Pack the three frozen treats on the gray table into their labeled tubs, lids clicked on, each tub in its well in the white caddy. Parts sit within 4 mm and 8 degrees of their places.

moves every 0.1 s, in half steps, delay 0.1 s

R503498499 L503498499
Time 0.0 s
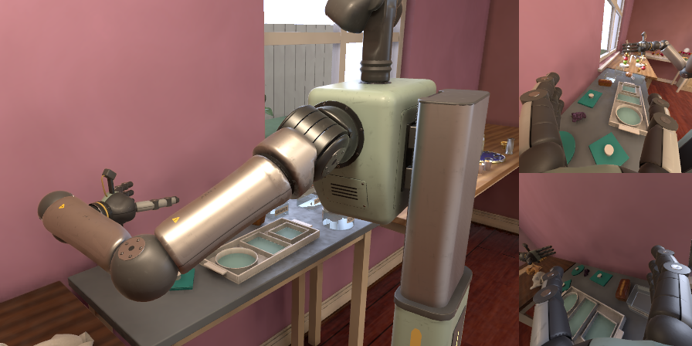C518 R530591597400507507508529595126t500425645i523574647m500574647r477574647e634622536 L426598499549507587587495452126t500576645i523426647m500426647r477426647e453584388

B499496498
B497486491
B494473482
B491461474
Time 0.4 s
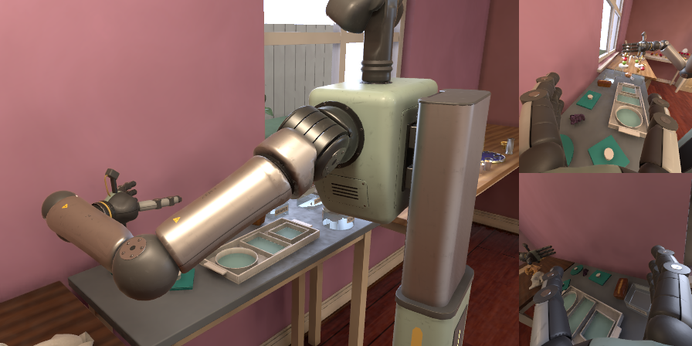C518 R535591599401508508510529595126t500425645i523574647m500574647r477574647e637622537 L428599503550506586586495450126t500576645i523426647m500426647r477426647e454584391

B488451469
B486443464
B485441462
B485442462
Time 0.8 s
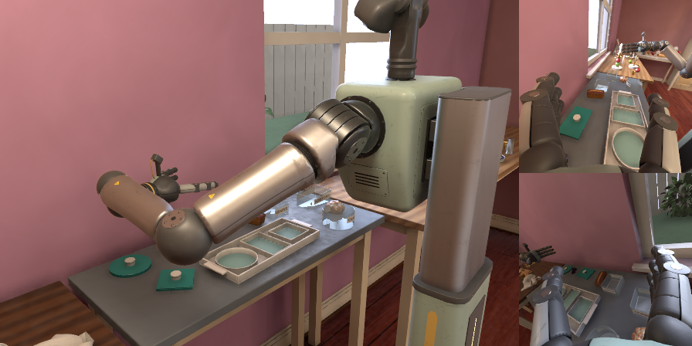C518 R573591620402507520521529593126t500425645i523574647m500574647r477574647e667622546 L456598537560507580580495440126t500576645i523426647m500426647r477426647e468584423

B486446464
B488452468
B491462475
B494473482
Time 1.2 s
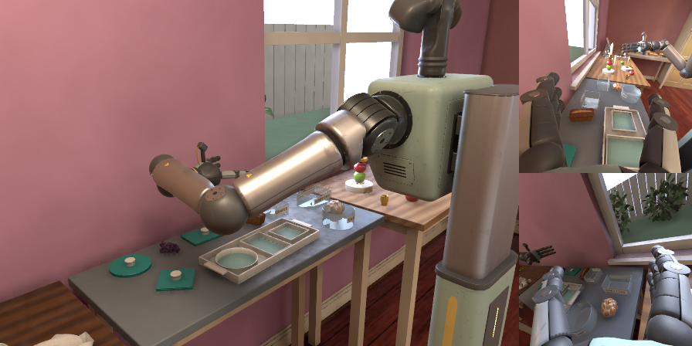C518 R605591633405507529530530591126t500425645i523574647m500574647r477574647e692622549 L481598561567507574574495433126t500576645i523426647m500426647r477426647e481584446

B497486491
hold
hold
R498498496
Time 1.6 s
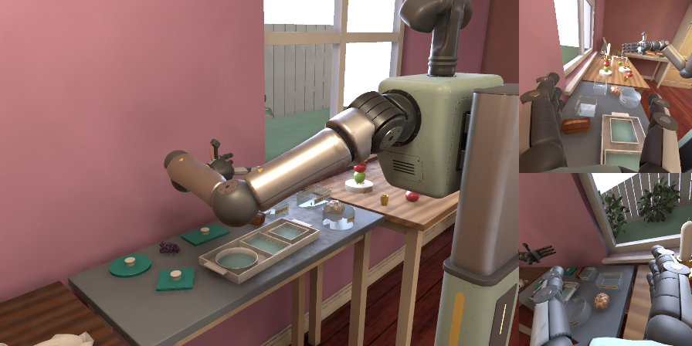C518 R609591634405507530531529590126t500425645i523574647m500574647r477574647e695622550 L484598564568507573573495432126t500576645i523426647m500426647r477426647e484584450

hold
hold
hold
hold
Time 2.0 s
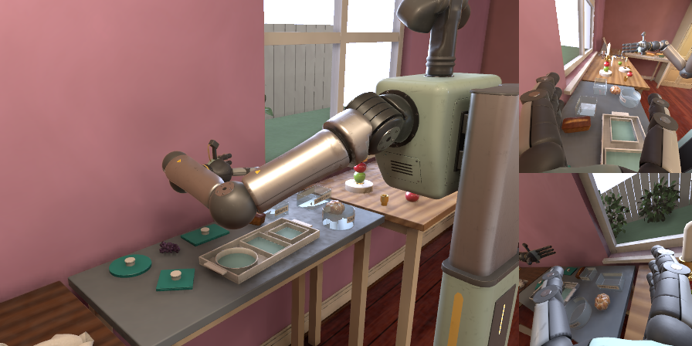C518 R609591634405507531531529590126t500425645i523574647m500574647r477574647e695622550 L484598564568507573573495432126t500576645i523426647m500426647r477426647e484584450

hold
hold
Li500498499r500498499
Li500490495r500490495
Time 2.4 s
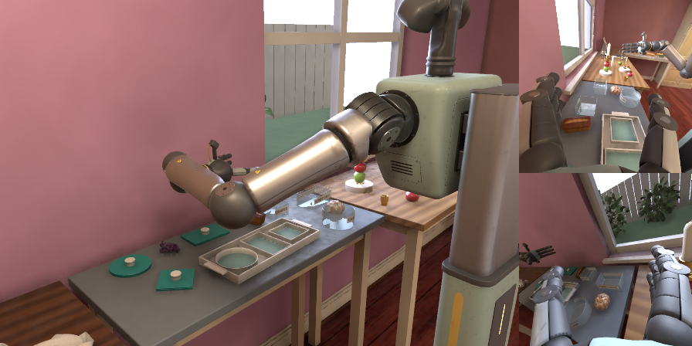C518 R609591634405507531531529590126t500425645i523574647m500574647r477574647e695622550 L484598564568507573573495432126t500576645i523426646m500426647r477426646e484584450

Li500486493r500486493
Li500480489r500480489
Li500485491r500485491
Li500487491r500487491
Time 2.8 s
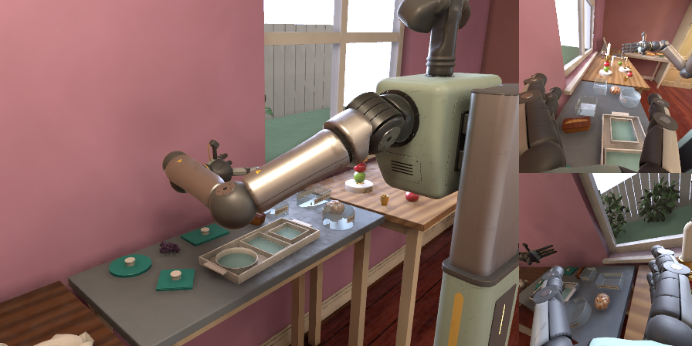C518 R609591634405507531531529590126t500425645i523574647m500574647r477574647e695622550 L484598564568507573573495432126t500576645i523406636m500426647r477406636e484584450

Li500491493r500491493
hold
hold
R514498499500502500500 L493504496499500506500t500496500m500504500
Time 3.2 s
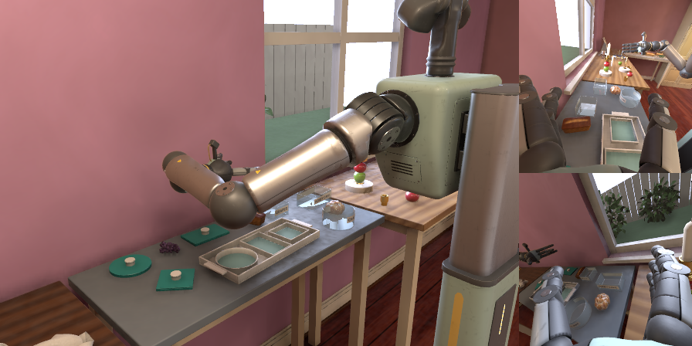C518 R609591634405507531531529590126t500425645i523574647m500574647r477574647e695622550 L484598564568507573573495432126t500576645i523398630m500426647r477398630e484584450

R531498503499506497500 L481512493497500517500t500493500m500508500
R558498505498514496500 L466520486492502533500t500490500m500510500
R586498508497524493500 L452528483488504547500t500489500m500510500
R603500509497532493500 L444528480486506557500t500491500m500510500
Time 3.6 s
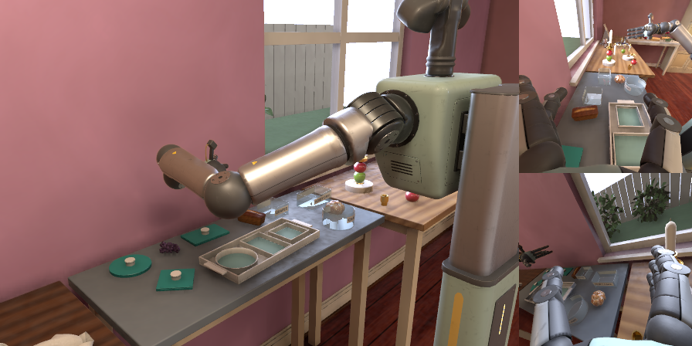C518 R621591636409511540542529586126t500425645i523574647m500574647r477574647e699619543 L476603562566526571572508431111t500566645i523398630m500437647r477398630e479575452

R607500509498536496500 L448528482484510561500t500492500m500511500e474438527
R608500512498540499500 L451526484482514560500t500494500m500511500e480432525
R605500512502540501500 L453526485481516559500t500494500m500511500e483430525
R603500511505536503500 L454524486481518559500t500494499m500511500e487438525
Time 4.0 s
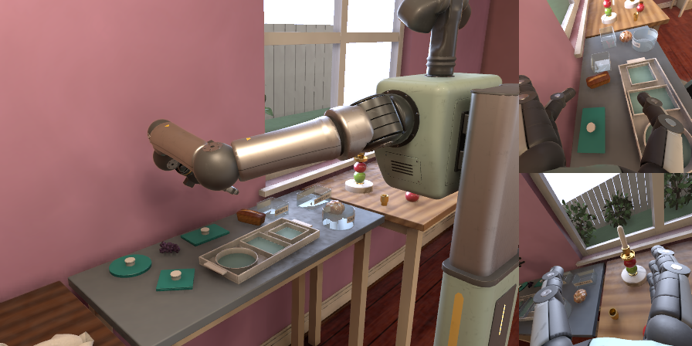C518 R644591639425512564565529570126t500425645i523574647m500574647r477574647e697618528 L465610558552561560557527422090t500558646i523398630m500450647r477398630e474561457

R604500510506534506500 L457524486479520557500t500493499m500511500e487444529
R586500508506526506500 L461524488478522555500t500492499m500511500e490446531
R561502507504516505500 L461526488477522554500t500491500m500505500e492446533
R536500506e497502498 L460528489473524552500t500491500m500505500e493448542
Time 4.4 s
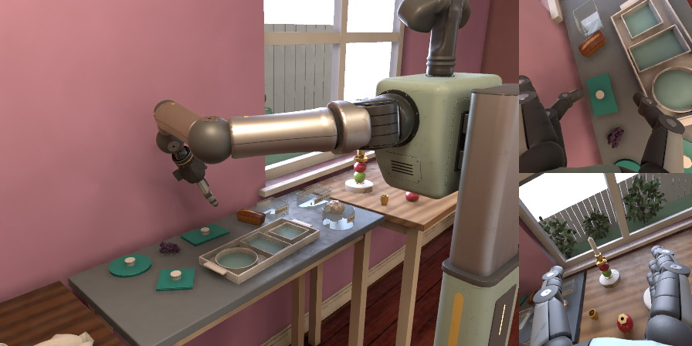C518 R663591642438507578576529558126t500425645i523574647m500574647r477574647e691617520 L454617554530586540530532410071t500550645i523398630m500462647r477398630e472549463

R515500502 L458532488473526549500t500491500m500504500e497446547
R504500500 L454534486469528547500t500491500e498456553
L453536485467528546500t500491500e502462567
L447548484468526541500t500497500m500507499e503478565
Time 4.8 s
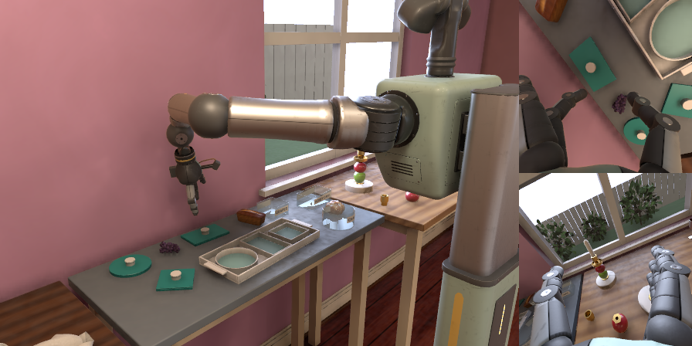C518 R665591642439507579577529557126t500425645i523574647m500574647r477574647e692618521 L443625551503599515501515401057t500540645i523398630m500465647r477398630e472539475

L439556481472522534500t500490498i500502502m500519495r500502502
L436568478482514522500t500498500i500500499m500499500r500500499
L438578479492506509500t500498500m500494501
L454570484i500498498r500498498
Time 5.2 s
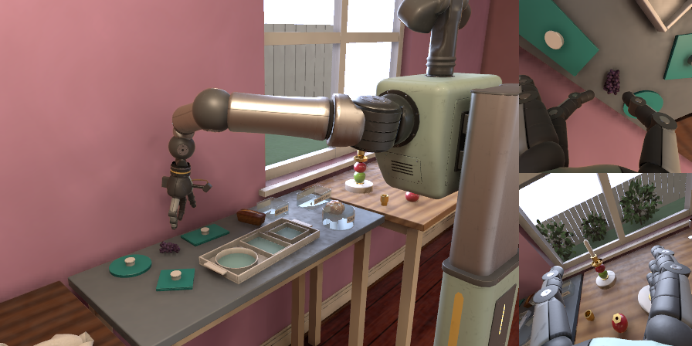C518 R664591642438507579576530557126t500425645i523574647m500574647r477574647e692618521 L429639546487599501489500401048t500535645i523400632m500470646r477400632e472543485

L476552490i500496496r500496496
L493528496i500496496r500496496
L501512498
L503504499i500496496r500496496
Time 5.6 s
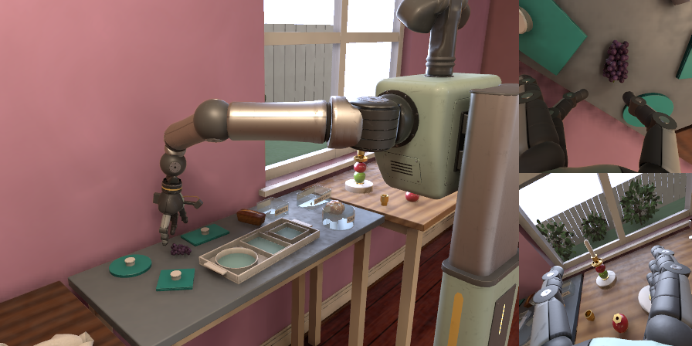C518 R664591642439507579576529557126t500425645i523574647m500574647r477574647e692618520 L425647545487599501489500401052t500536645i523401632m500466647r477401632e472547487

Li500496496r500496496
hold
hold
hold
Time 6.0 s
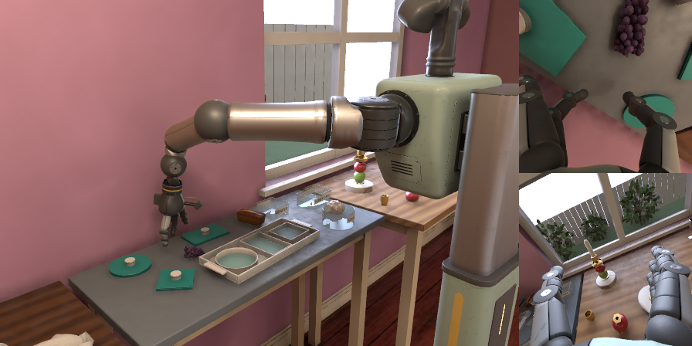C518 R664591642439507579576529557126t500425645i523574647m500574647r477574647e692618520 L426647545487599501489500401052t500536645i523401632m500466647r477401632e472547487

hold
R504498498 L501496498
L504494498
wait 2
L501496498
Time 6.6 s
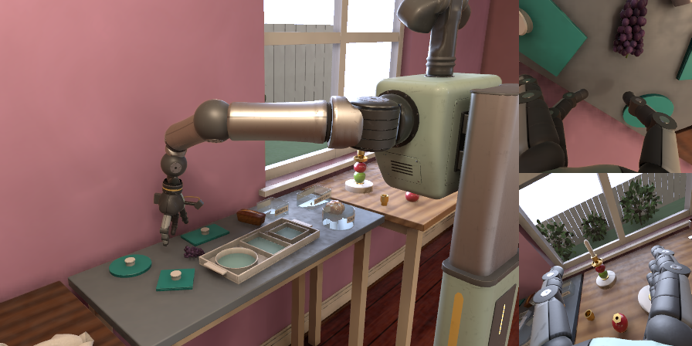C518 R665591642438507579576529557126t500425645i523574647m500574647r477574647e692618520 L426647545487599501489500401052t500536645i523401632m500466647r477401632e472547487

L504484498
L511472493
L539472482500496500500
L568478469500494500500
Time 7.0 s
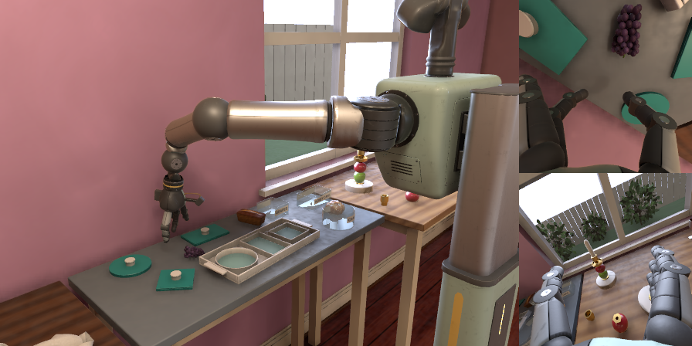C518 R665591642438507579576529557126t500425645i523574647m500574647r477574647e692618520 L428643544487599501489500401052t500536645i523401632m500466647r477401632e472546485

L581492463500492500500
L576508464500492500500
L551520477
L525522490500498500500
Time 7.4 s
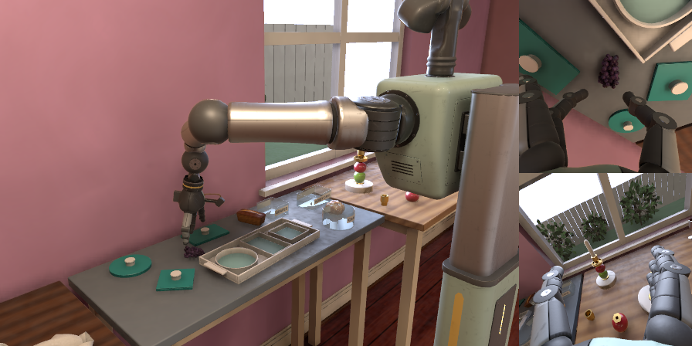C518 R665591642438507579576529557126t500425645i523574647m500574647r477574647e692618520 L444644536486599501495500400052t500536645i523401632m500466647r477401632e472546471

L511516497
L507508497
L504502498
hold
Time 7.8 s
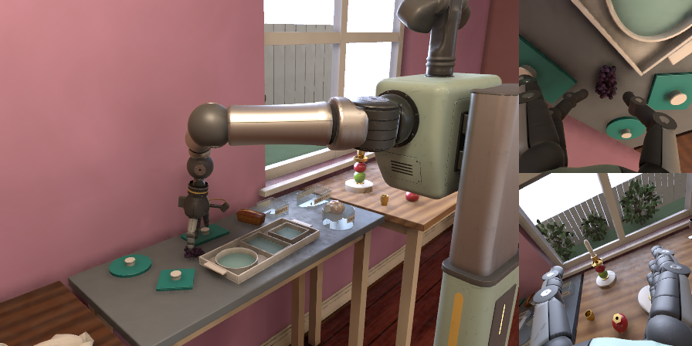C518 R665591642438507579576529557126t500425645i523574647m500574647r477574647e692618520 L446647536486599501495500400052t500536645i523401632m500466647r477401632e472547471

hold
hold
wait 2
L501508498t500497500i500497497m500503500r500497497
L500518500t500495500m500505500
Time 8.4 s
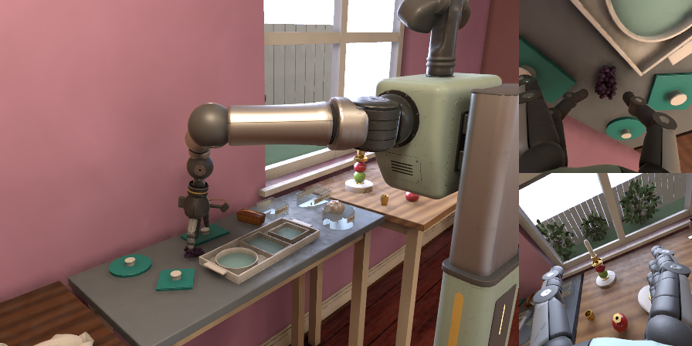C518 R665591642438507579576529557126t500425645i523574647m500574647r477574647e692618520 L446647536486599501495500400051t500535645i523401632m500466647r477401632e472547471

L500528500
L502532501500498500500t500495500i500496496m500505500r500496496
L502528501t500495500m500505500
L503520499t500495500m500505500
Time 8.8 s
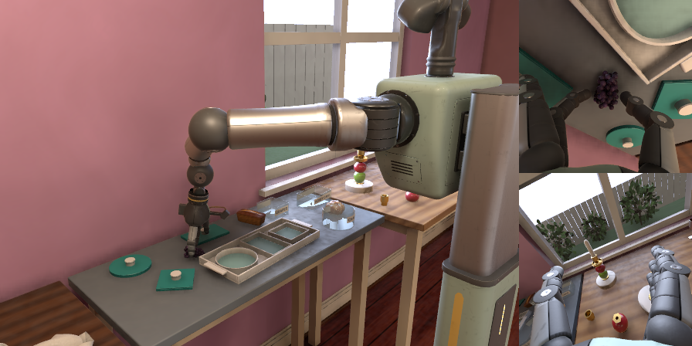C518 R665591642439507579576529557126t500425645i523574647m500574647r477574647e692618520 L445654536486599500496500400040t500530645i523402633m500472647r477402633e472550473

L503510499t500495500m500505500
Lt500495500m500505500
L501500498t500498499i500496496m500504499r500496496
Lt500495498i500498498m500508497r500498498
Lt500492498i500501501m500513496r500501501
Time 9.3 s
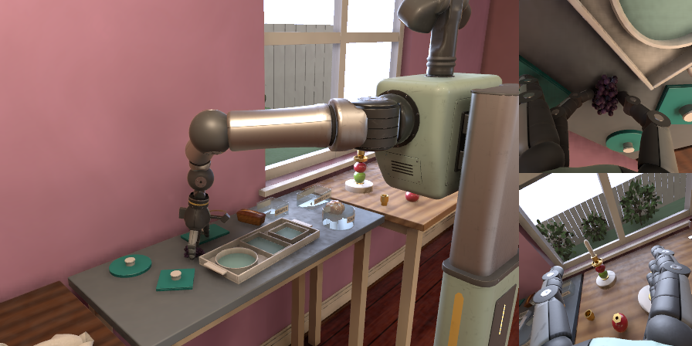C518 R665591642438507579576529557126t500425645i523574647m500574647r477574647e692618520 L446656536486599500496500400034t500527645i523402633m500475646r477402633e472551473

Lt500492498i500504503r500504503
Lt500492498i500505504m500513497r500505504
Lt500492498i500505504r500505504
L501496498i500506504r500505504
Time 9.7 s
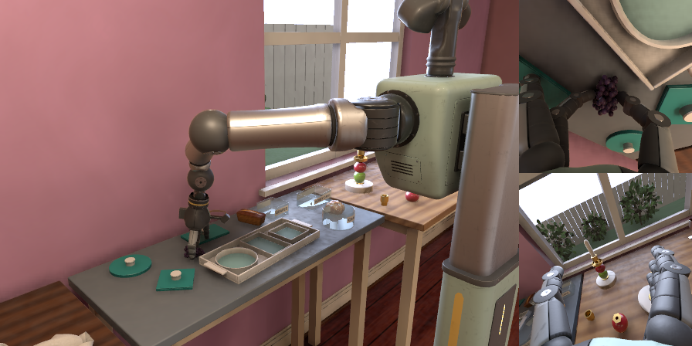C518 R665591642438507579576530557126t500425645i523574647m500574647r477574647e692618520 L446656536486599500496500400032t500526645i523407637m500477646r477407637e472551473

L501490498i500504503
L503474502e499482502
L508452507t500491498i500503502
L520436521i500501501
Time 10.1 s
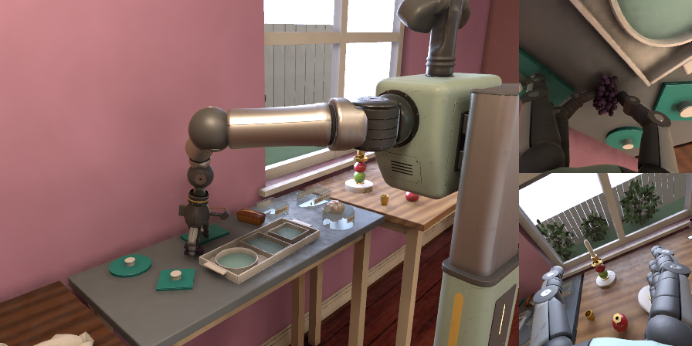C518 R665591642438507579576529557126t500425645i523574647m500574647r477574647e692618520 L446650537486599501496500400032t500526645i523411640m500477646r477412641e471548473

L537430539
L551436559
L562454571e504472566
L567470578498510499500e509468578
